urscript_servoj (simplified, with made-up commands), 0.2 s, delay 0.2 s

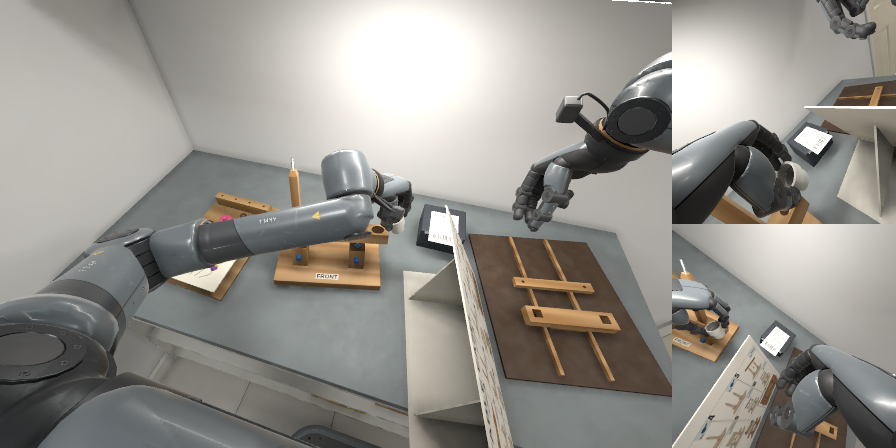R joints 101 81 -93 117 104 -70 53, 523 -191 335, -46 9 -88, 89 7 -46, 25, tips 17 26 124, 25 67 125, 6 67 125, -13 40 67. L joints 38 44 -50 119 30 -65 53, 565 22 223, 7 -17 -98, -92 36 -13, 33, tips 17 -21 124, 26 -70 125, 6 -70 125, -14 -42 56. Torso joints 692. Base. Head 17 49. Camera 125 23 684, 63 19 -75, 29 -96 0
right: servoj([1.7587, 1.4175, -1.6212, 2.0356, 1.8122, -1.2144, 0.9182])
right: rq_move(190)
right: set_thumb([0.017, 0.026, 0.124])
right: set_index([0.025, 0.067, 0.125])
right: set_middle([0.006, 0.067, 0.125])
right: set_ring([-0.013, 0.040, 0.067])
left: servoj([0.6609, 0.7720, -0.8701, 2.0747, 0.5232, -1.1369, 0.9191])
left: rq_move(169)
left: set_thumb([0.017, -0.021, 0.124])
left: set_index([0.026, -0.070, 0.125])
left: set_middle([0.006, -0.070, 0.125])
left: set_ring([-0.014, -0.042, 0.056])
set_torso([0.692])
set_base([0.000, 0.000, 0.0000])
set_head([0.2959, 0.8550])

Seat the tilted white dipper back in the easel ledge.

right: servoj([1.7591, 1.4159, -1.6205, 2.0341, 1.8139, -1.2154, 0.9164])
right: set_index([0.026, 0.067, 0.125])
right: set_ring([-0.013, 0.040, 0.066])
left: servoj([0.8910, 0.6230, -0.9199, 1.8334, 0.6389, -1.5072, 1.0381])
left: rq_move(208)
left: set_thumb([0.018, -0.032, 0.122])
left: set_index([0.025, -0.064, 0.124])
left: set_middle([0.006, -0.064, 0.123])
left: set_ring([-0.013, -0.042, 0.056])
set_base([0.000, 0.000, -0.0003])
